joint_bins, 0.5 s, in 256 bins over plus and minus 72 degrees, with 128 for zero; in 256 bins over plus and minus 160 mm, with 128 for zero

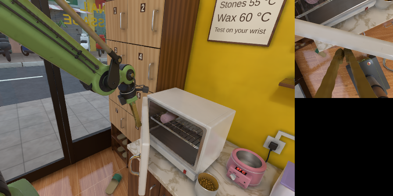R joints -12 0 130 -7 73 27, 570 79 1092, 30 -6 -95, -23 -97 -1, 0. Torso joints 310. Camera 199 -383 1486, 61 68 -40, 76 -65 7

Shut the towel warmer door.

142 142 126 137 126 97 1 128
